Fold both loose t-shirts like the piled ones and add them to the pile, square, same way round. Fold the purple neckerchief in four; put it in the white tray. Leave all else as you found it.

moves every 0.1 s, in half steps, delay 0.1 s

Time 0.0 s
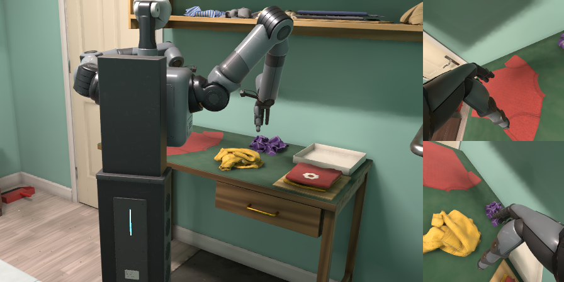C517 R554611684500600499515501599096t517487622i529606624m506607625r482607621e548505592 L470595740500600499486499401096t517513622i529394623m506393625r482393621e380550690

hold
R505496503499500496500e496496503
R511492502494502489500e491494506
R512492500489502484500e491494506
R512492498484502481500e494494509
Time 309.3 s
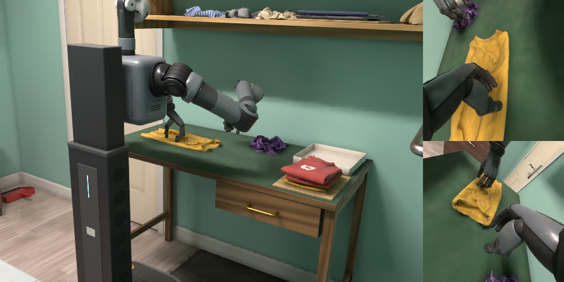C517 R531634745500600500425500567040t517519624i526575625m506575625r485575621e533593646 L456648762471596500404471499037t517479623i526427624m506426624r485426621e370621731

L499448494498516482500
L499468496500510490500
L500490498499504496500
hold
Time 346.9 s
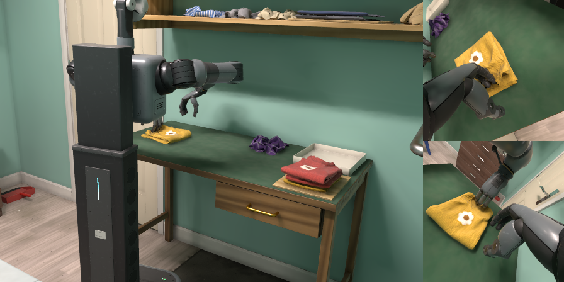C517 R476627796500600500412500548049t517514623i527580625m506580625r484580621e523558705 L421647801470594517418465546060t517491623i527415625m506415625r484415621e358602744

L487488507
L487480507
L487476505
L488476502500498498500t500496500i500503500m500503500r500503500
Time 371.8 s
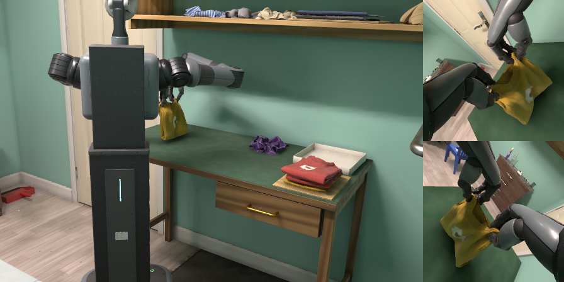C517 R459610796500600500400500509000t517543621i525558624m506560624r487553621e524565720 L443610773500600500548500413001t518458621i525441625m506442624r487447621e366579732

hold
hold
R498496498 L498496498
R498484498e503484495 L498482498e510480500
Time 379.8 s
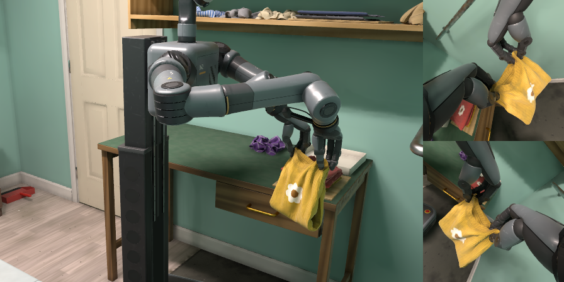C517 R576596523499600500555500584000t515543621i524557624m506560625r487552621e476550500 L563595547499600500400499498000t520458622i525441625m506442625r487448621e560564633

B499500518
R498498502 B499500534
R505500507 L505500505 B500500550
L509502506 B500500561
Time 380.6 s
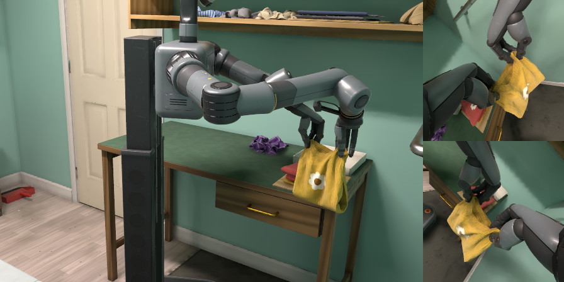C517 R599595552500600500532500595000t515543621i524557624m506560625r487552621e508550506 L580595573500600500403500474000t519458622i525441625m506442625r487448621e558564655

B500500566
B500500557
B500500545
B500500531
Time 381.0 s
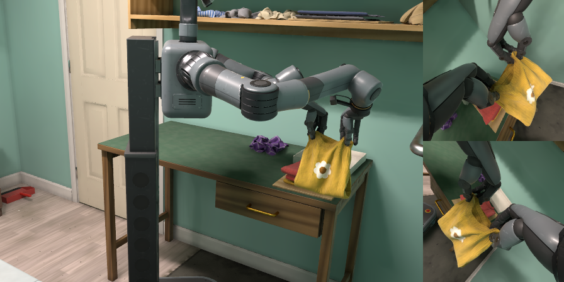C517 R611595579500600499513501599000t515543621i524557624m506560625r487552621e532550516 L589595596500600500410500455000t519458622i525441625m506442625r487448621e551564673

R497498496 B500500516
R497498495502502500500 L497500495
hold
R499500496
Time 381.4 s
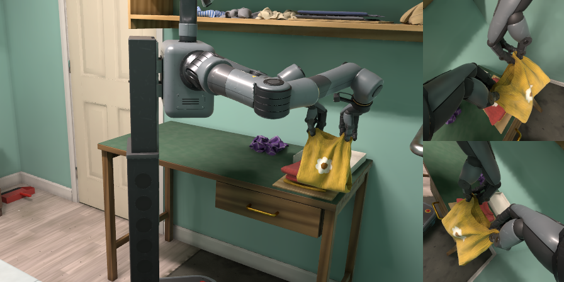C517 R614595588500600500507500600000t515543621i524557624m506560625r487552621e538550520 L590595604500600500413500450000t519458622i525441625m506442625r487448621e548564678

R500500500
hold
hold
hold
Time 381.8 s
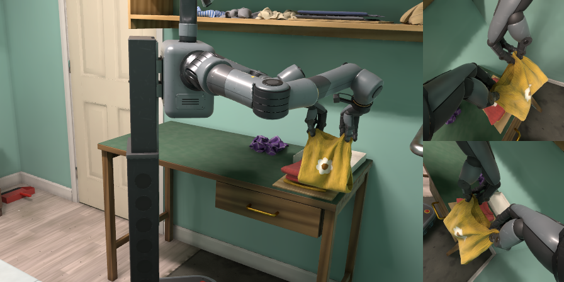C517 R614595587500600500508500600000t515543621i524557624m506560625r487552621e538550520 L590595603500600500413500450000t519458622i525441625m506442625r487448621e548564677

hold
hold
hold
hold
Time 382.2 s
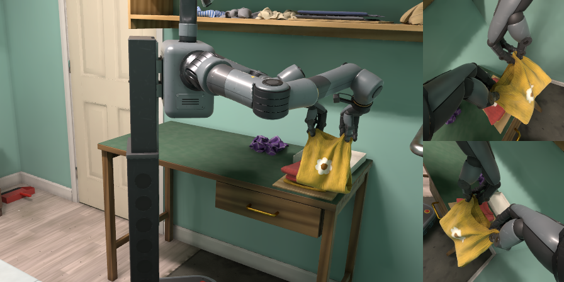C517 R614595587500600500508500600000t515543621i524557624m506560625r487552621e538550520 L590595603500600500413500450000t519458622i525441625m506442625r487448621e548564677

hold
hold
hold
hold
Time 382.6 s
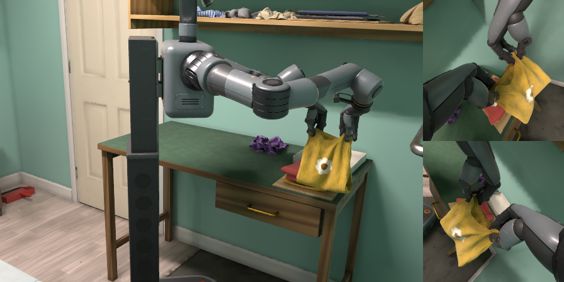C517 R614595587500600500508500600000t515543621i524557624m506560625r487552621e538550520 L590595603500600500413500450000t519458622i525441625m506442625r487448621e548564677

hold
hold
hold
hold
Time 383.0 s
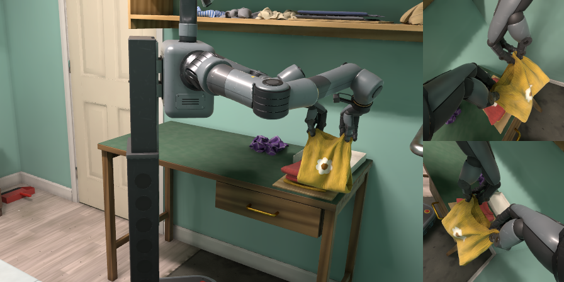C517 R614595587500600500508500600000t515543621i524557624m506560625r487552621e538550520 L590595603500600500413500450000t519458622i525441625m506442625r487448621e548564677

hold
hold
R498500523 L498500523e505496525
R497500545 L497500545e508490551
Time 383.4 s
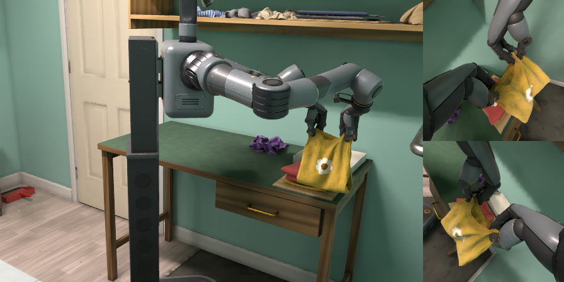C517 R614595587500600500508500600000t515543621i524557624m506560625r487552621e538550520 L590595603500600500413500450000t519458622i525441625m506442625r487448621e548564677

R497500558 L497502558500502500500e509486564
R498500560500502500500 L496502560e509478564
R497502558 L497502558e507474564
R496500554 L496500554e504470560
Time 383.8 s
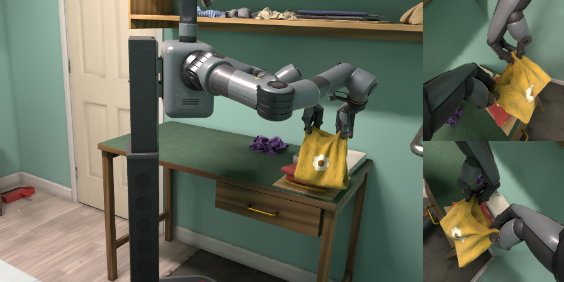C517 R613596598500600500508500600000t515543621i524557624m506560625r487552621e542552523 L590595614500600500413500451000t519458622i525441625m506442625r487448621e550561690

R496500552 L496500552500502500500e500468561
R496500554 L496502554e498466560
R495504554500502500500 L497504556e495466556
R494506552 L496506552e493466555
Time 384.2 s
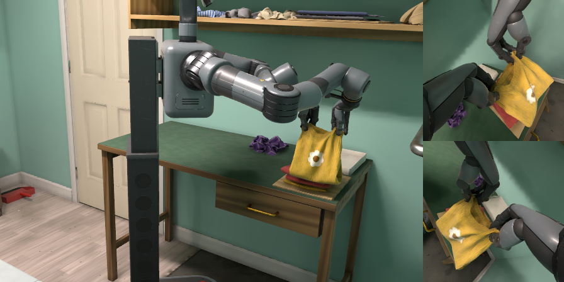C517 R613596610500600500509500600000t515543621i524557624m506560625r487552621e546554528 L589596625501600500412500452000t519458622i525441625m506442625r487448621e550555703

R495510544 L495510546e491464549
R493516538 L493514538e492464540
R493520536 L493518534e491472535
R492520532 L492520532e488486533
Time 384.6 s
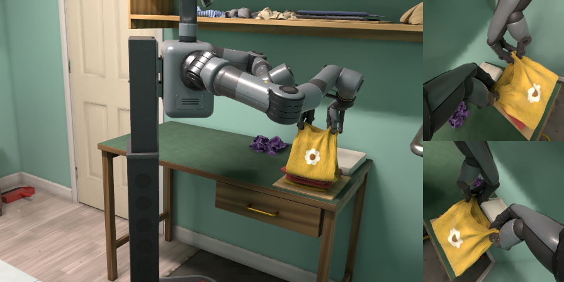C517 R611598620500600500510500600000t515543621i524557624m506560625r487552621e550556532 L588598635500600500412500452000t519458622i525441625m506442625r487448621e549547713

R496512519 L494512522
R497504507
L500500498
hold
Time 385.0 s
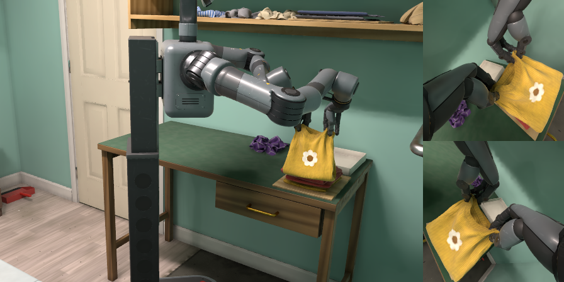C517 R610601624500600500510500600000t515543621i524557624m506560625r487552621e551558534 L587601640500600500412500452000t519458622i525441625m506442625r487448621e547545717

hold
hold
hold
R498498498
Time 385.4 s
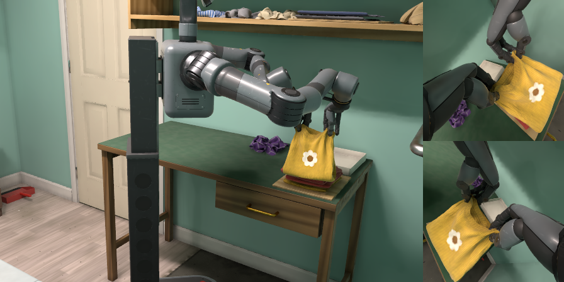C517 R610601624500600500510500600000t515543621i524557624m506560625r487552621e551558534 L587601640500600500412500452000t519458622i525441625m506442625r487448621e547545717

hold
hold
hold
hold
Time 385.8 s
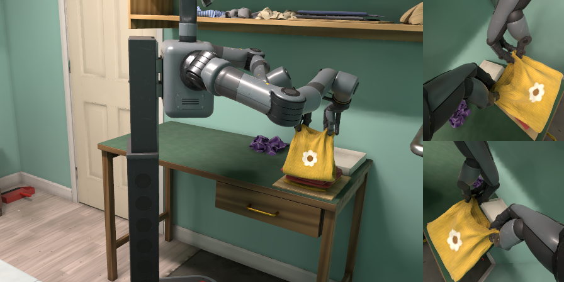C517 R610601624500600500510500600000t515543621i524557624m506560625r487552621e551558534 L587601640500600500412500452000t519458622i525441625m506442625r487448621e547545717

R500486502 L498486502
R500472502 L498472502
R500466502 L500466502500502500500
R499468504 L499468504
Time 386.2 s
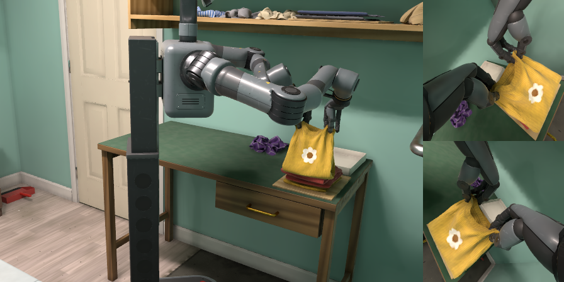C517 R610597624500600500510500600000t515543621i524557624m506560625r487552621e551557534 L587597640500600500412500452000t519458622i525441625m506442625r487448621e547544717

R502478508 L502478508
R502490510 L502490512
R502496508
R501498504 L501500504
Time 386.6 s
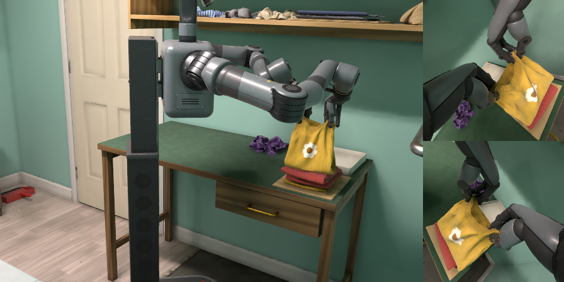C517 R611593626500600500510500600000t515543621i524557624m506560625r487552621e552555535 L587594642500600500412500453000t519458622i525441625m506442625r487448621e547542719

hold
hold
hold
hold
hold
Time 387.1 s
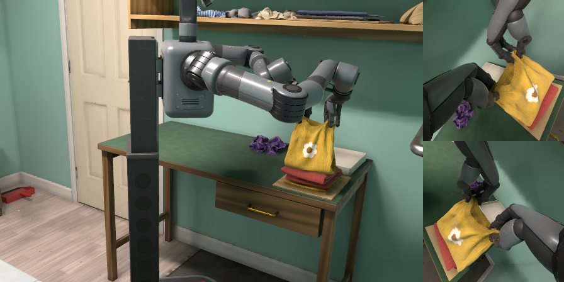C517 R611593626500600500510500600000t515543621i524557624m506560625r487552621e553555535 L587594642500600500412500453000t519458622i525441625m506442625r487448621e546542719

L500500498
hold
hold
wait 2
R500512500 L500510500
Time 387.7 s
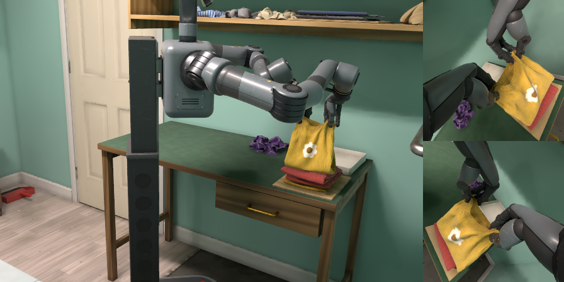C517 R611593626500600500510500600000t515543621i524557624m506560625r487552621e552555535 L587594641500600500412500453000t519458622i525441625m506442625r487448621e547542719

R502524502 L500522500
R502528502 L500528502
R502528502 L502530502e500504500
R502528502 L503528504e498506502
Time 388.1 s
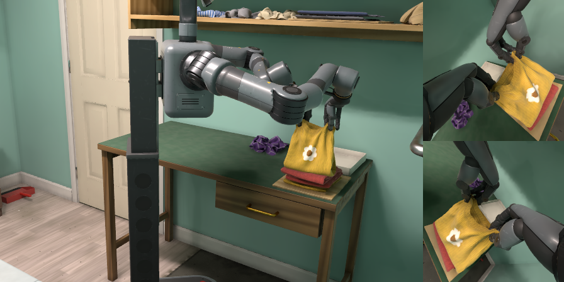C517 R611597626500600500510500600000t515543621i524557624m506560625r487552621e552557536 L588597642500600500412500453000t519458622i525441625m506442625r487448621e546544719

R503528504 L503526504e500510498
R504524507 L504526507
R506524511 L506524511
R511522514 L509524515
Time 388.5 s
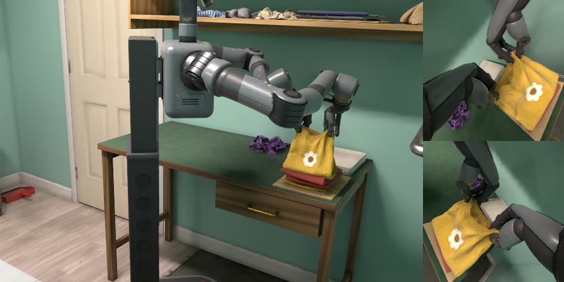C517 R612603627500600500510500600000t515543621i524557624m506560625r487552621e552560537 L588603642500600500412500453000t519458622i525441625m506442625r487448621e546546719

R509524516 L509524516
R509522516 L511522516
R509522515 L511522516
R511522514 L509522516
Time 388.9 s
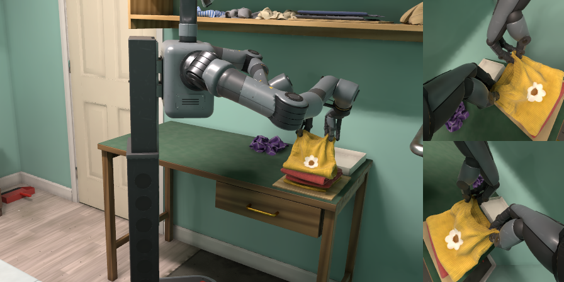C517 R614608630500600500510500600000t515543621i524557624m506560625r487552621e554562540 L590609646500600500412500453000t519458622i525441625m506442625r487448621e545548721

R509522516 L509522516
R509520516 L509520516
R511520516 L509520516
R511520514 L509520515
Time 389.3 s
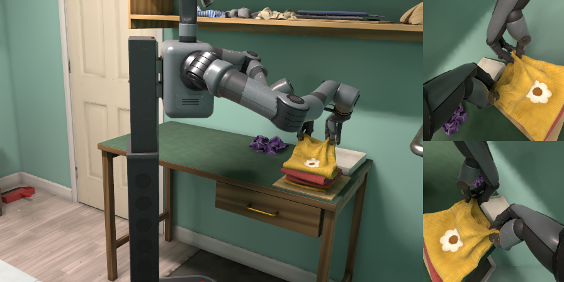C517 R616613633500600500510500600000t515543621i524557624m506560625r487552621e556564544 L593613649500600500412500453000t519458622i525441625m506442625r487448621e543550723

R509522515 L509522515
R509522515 L509522515e497500505
R509520516 L509520516
R511520516 L511518516
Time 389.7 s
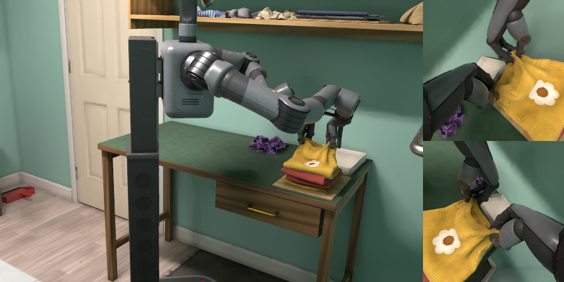C517 R618618637500600500510500600000t515543621i524557624m506560625r487552621e557566548 L595618652500600500412500453000t519458622i525441625m506442625r487448621e542551725

R509520515 L509520516
R509520515 L509520515
R509518515 L509520515
R511518514 L509520515
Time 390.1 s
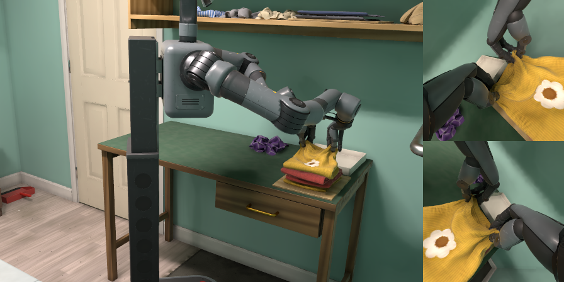C517 R620622640500600500510500600000t515543621i524557624m506560625r487552621e558568553 L597622656500600500412500453000t519458622i525441625m506442625r487448621e541552726

R509518515 L509518515
R506512509 L506512509
hold
hold
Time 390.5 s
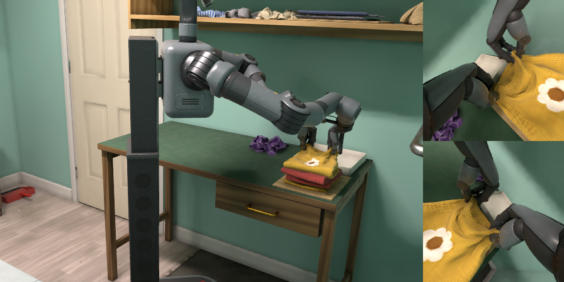C517 R622626643500600500509500600000t515543621i524557624m506560625r487552621e559569557 L599626658500600500412500453000t519458622i525441625m506442625r487448621e540553727

hold
hold
hold
hold
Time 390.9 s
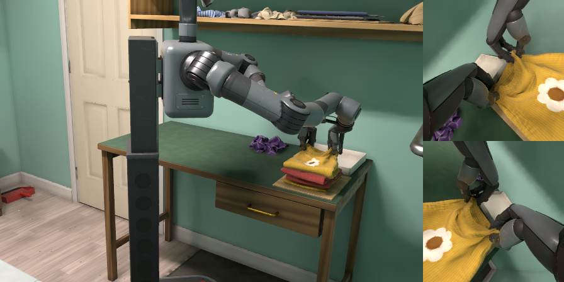C517 R622626643500600500510500600000t515543621i524557624m506560625r487552621e559569557 L599626658500600500412500453000t519458622i525441625m506442625r487448621e540553727

hold
hold
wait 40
R503508504 L503508505
R506516509 L506516509
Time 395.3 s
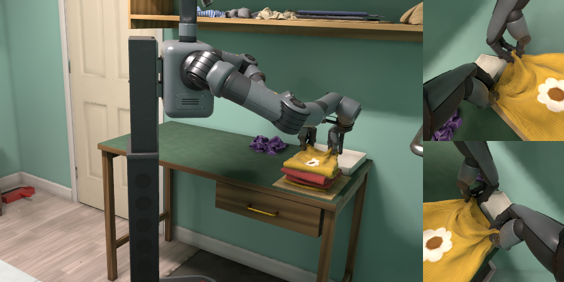C517 R622626643500600500510500600000t515543621i524557624m506560625r487552621e559569557 L599626658500600500412500453000t519458622i525441625m506442625r487448621e540553727

R507520513 L506520511
R507520513 L506520511
R506520509 L506520509
R505520505 L504520507
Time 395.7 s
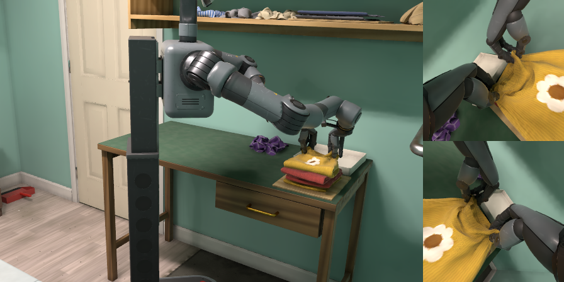C517 R624630645500600500510500600000t515543621i524557624m506560625r487552621e560571560 L600630661500600500412500453000t519458622i525441625m506442625r487448621e540555727

R503522505 L503522505e500506498
R503520505 L503522505e501506496
R503514504 L503512504e502502498
hold
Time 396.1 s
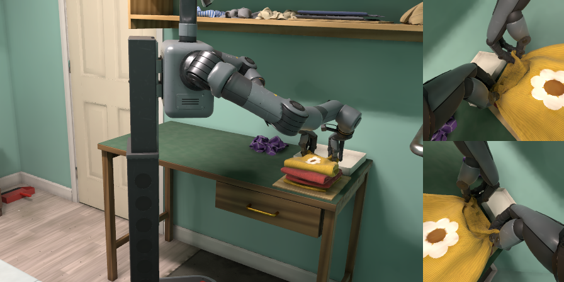C517 R624634646500600500510500600000t515543621i524557624m506560625r487552621e560572563 L601635662500600500412500453000t519458622i525441625m506442625r487448621e540556727

hold
hold
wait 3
R500500502t505521490 L500502502t502477489i498519493
R503500504t504511495i499490496m500493497r500503500 L503502504t500487495i499512496m500505498r500497500
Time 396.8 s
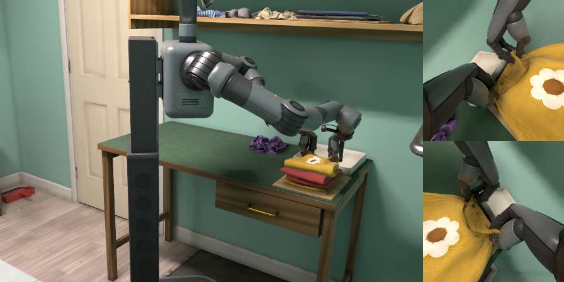C517 R624635646500600500510500600000t515543621i524557624m506560625r487552621e560573563 L601635662500600500412500453000t519458622i525441625m506442625r487448621e540556727

R503500505t502496501i500501499m500499499r499508500 L503502505t498503500i500502498m500499499r499493500
R503500505t502490503i500503501m500500499 L504500507t498507502i500499500m500498500r499493500
R504500507t502485503i501509501m500506500r499508500 L504500507t498514502i501494500m500493500r499490500
R503498505t501489502i500505500m500503500r500503500 L503500505t498510501i500496500m500496500r500496500
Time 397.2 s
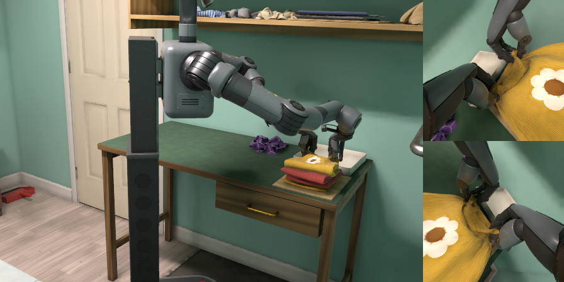C517 R625635647500600500510500600003t516539622i525558624m506559624r486559621e560572565 L602635663500600500412500453005t518462622i525441624m506441625r486442621e539556728

R503498505t500490501i501507500m500507501r499507500 L503500504t499513500i501493500m500493500r499493500
R503500504t500498500i500501500m500501500r500503500 L503500504t499506500i500499500m500499500r500498500
R503500505t500495500i501506500m500506500r499507500 L503500505t500510500i501494500m500495500r499493500
R503500505t500500499i500501500m500501500r500502500 L503500505t501501500i500497500m500498500r500496500
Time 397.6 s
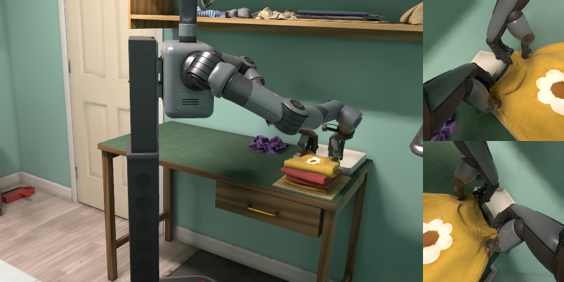C517 R626635648500600500509500600022t517527624i525566625m506566625r486565621e560572566 L602635664500600500412500453025t516475624i525434625m506434625r486435621e539556728

R503500505t500494500i501506500m500506500r499506500 L503500505t501503500i501494500m500494500r499493500
R503500505t500498500i500502500m500502500r500502500 L503500505t500499500i500497500m500497500r500497500
R503500505t500493500i501507500m500507500r499506500 L503500504t500503500i501494500m500494500r500495500
R503500505m500505500 L505498505t500503500
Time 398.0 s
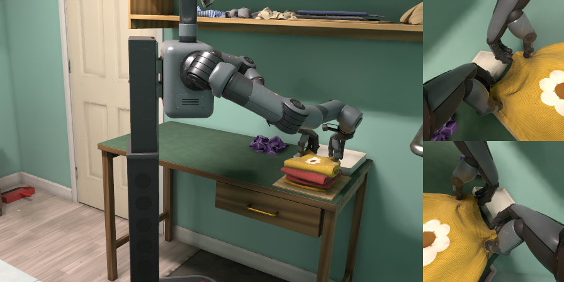C517 R627635649500600500510500600030t517523624i526570625m506570625r485571621e561572568 L603635665500600500412500453033t517479624i526429625m506429625r485428621e539556729

R506496509 L506496509
R509494513i500501500 L509494513
L506496509
hold
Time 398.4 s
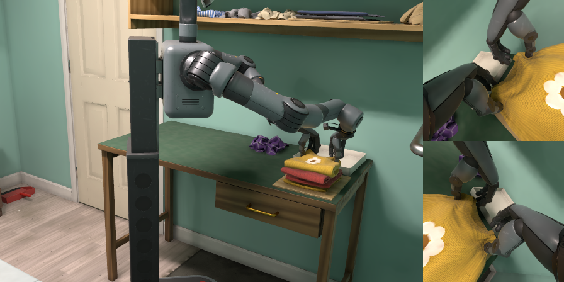C517 R628634651500600500510500600040t517519623i526575625m506575625r485575621e562571570 L604634667500600500412500453040t517481624i526425625m506425625r485425621e538555729

hold
hold
hold
hold
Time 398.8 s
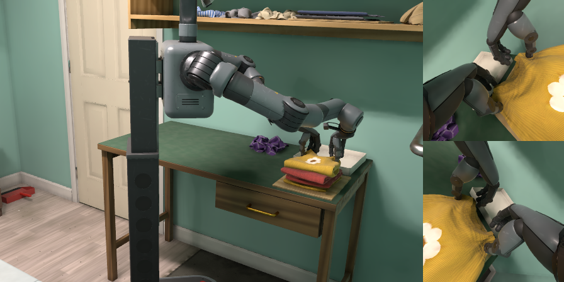C517 R628634652500600500510500600040t517518623i526575625m506575625r485575621e562571571 L605634667500600500412500453040t517482624i526425625m506425625r485425621e538555730

hold
hold
hold
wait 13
R503492505e505488503 L501492506
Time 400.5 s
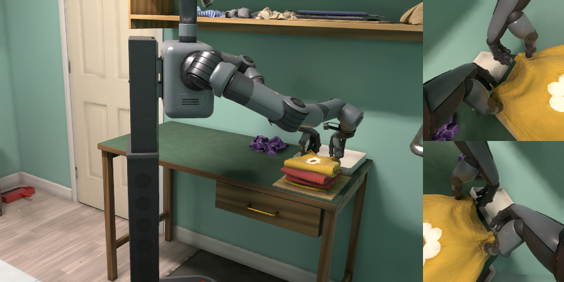C517 R628634652500600500510500600040t517518623i526575625m506575625r485575621e562571571 L605634667500600500412500453040t517482624i526425625m506425625r485425621e538555730

R506484509 L504484509
R507476507 L504478509
R505474507 L502476508
R505470503 L501470506
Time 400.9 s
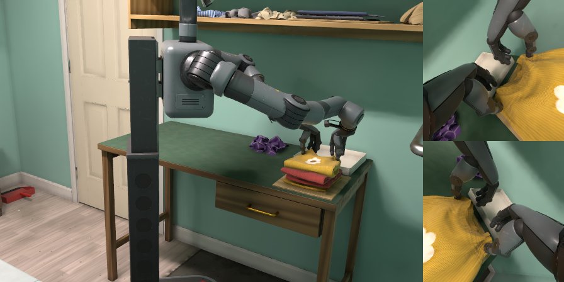C517 R629631653500600500510500600040t517518623i526575625m506575625r485575621e563569572 L605632669500600500412500453040t517482624i526425625m506425625r485425621e538554731

R504466497 L496466503
R504462491 L490462502e498476509
R504462487 L485462499500498500500e498476509
R504464479500506502500 L477464496500494500500e497484507
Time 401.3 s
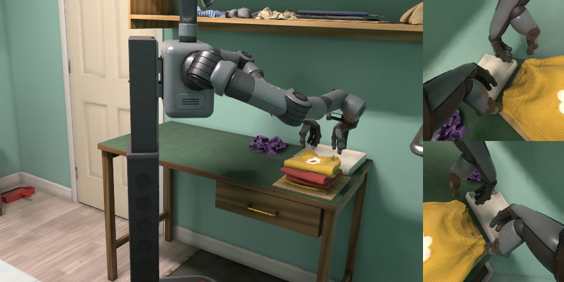C517 R630624653500600500510500600040t517518623i526575625m506575625r485575621e564566571 L605625670500600500412500453040t517482624i526425625m506425625r485425621e537550733

R504466471500512502500 L468466494500488500500e499486504
R503466463500516500500 L462466491500484500500
R502468459500516500500 L457468490500484502500
R504468456500516500500 L457468490500486502500
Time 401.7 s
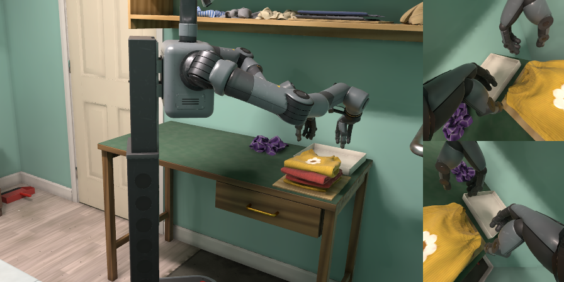C517 R631617647500600500517500599040t517518623i526575625m506575625r485575621e563564564 L598617669501600500416500446040t517482624i526425625m506425625r485425621e536547734

R506468458500514500500 L457468490500486500500
R506468460500514500500 L457468490500484500500
R505470462500514500500 L460472492500486502500
R501482475 L474482493502492502500
